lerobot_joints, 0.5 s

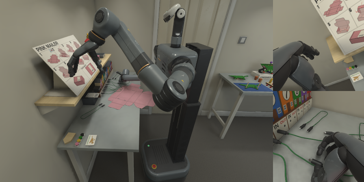R joints -11 21 18 88 -13 -60 105, 415 -627 14, 46 -5 -89, -24 -97 -7, 12, tips 17 27 108, 26 66 110, 6 44 75, -13 40 66. L joints 62 72 -22 117 74 -101 50, 556 240 523, 0 0 -100, -100 0 0, 96, tips 17 13 122, 29 -106 123, 6 -107 125, -18 -107 121. Torso joints 734. Base. Camera 428 817 743, -13 -85 -51, -99 15 0
{"right_j1.pos": -10.9, "right_j2.pos": 21.0, "right_j3.pos": 17.5, "right_j4.pos": 87.8, "right_j5.pos": -12.6, "right_j6.pos": -60.0, "right_j7.pos": 105.1, "right_grip.pos": 12, "right_thumb_x.pos": 17.3, "right_thumb_y.pos": 26.8, "right_thumb_z.pos": 107.9, "right_index_x.pos": 25.7, "right_index_y.pos": 66.0, "right_index_z.pos": 109.6, "right_middle_x.pos": 5.6, "right_middle_y.pos": 44.0, "right_middle_z.pos": 74.8, "right_ring_x.pos": -13.1, "right_ring_y.pos": 40.3, "right_ring_z.pos": 66.2, "left_j1.pos": 62.1, "left_j2.pos": 71.6, "left_j3.pos": -21.6, "left_j4.pos": 116.9, "left_j5.pos": 74.2, "left_j6.pos": -101.1, "left_j7.pos": 49.8, "left_grip.pos": 100, "left_thumb_x.pos": 16.9, "left_thumb_y.pos": 12.6, "left_thumb_z.pos": 122.0, "left_index_x.pos": 29.1, "left_index_y.pos": -106.0, "left_index_z.pos": 123.5, "left_middle_x.pos": 5.6, "left_middle_y.pos": -106.9, "left_middle_z.pos": 124.6, "left_ring_x.pos": -18.0, "left_ring_y.pos": -107.0, "left_ring_z.pos": 121.0, "t1.pos": 734.4, "forward.pos": 0.0, "left.pos": 0.0, "turn_left.pos": 0.0}

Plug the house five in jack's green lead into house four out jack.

{"right_j1.pos": -9.5, "right_j2.pos": 21.2, "right_j3.pos": 16.9, "right_j4.pos": 83.2, "right_j5.pos": -13.0, "right_j6.pos": -56.4, "right_j7.pos": 105.5, "right_grip.pos": 13, "right_thumb_x.pos": 16.8, "right_thumb_y.pos": 27.0, "right_thumb_z.pos": 107.8, "right_index_x.pos": 25.6, "right_index_y.pos": 66.0, "right_index_z.pos": 109.5, "right_middle_x.pos": 5.6, "right_middle_y.pos": 44.0, "right_middle_z.pos": 74.3, "right_ring_x.pos": -13.2, "right_ring_y.pos": 40.8, "right_ring_z.pos": 66.5, "left_j1.pos": 62.3, "left_j2.pos": 71.5, "left_j3.pos": -21.8, "left_j4.pos": 116.8, "left_j5.pos": 74.1, "left_j6.pos": -101.1, "left_j7.pos": 49.9, "left_grip.pos": 100, "left_thumb_x.pos": 16.8, "left_thumb_y.pos": 12.6, "left_thumb_z.pos": 122.0, "left_index_x.pos": 29.1, "left_index_y.pos": -106.0, "left_index_z.pos": 123.5, "left_middle_x.pos": 5.6, "left_middle_y.pos": -106.9, "left_middle_z.pos": 124.6, "left_ring_x.pos": -18.0, "left_ring_y.pos": -107.0, "left_ring_z.pos": 121.0, "t1.pos": 734.4, "forward.pos": 0.0, "left.pos": 0.0, "turn_left.pos": 0.0}
